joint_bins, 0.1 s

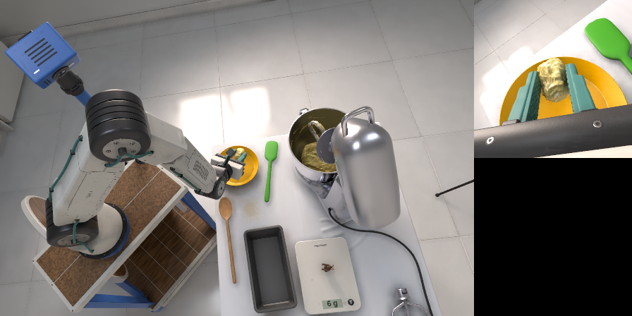R joints -58 37 136 128 49 7, 391 474 65, -22 78 -59, 96 27 0, 31. Camera 828 171 1120, -37 24 -90, 76 64 -14

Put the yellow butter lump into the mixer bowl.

127 125 126 128 124 130 70
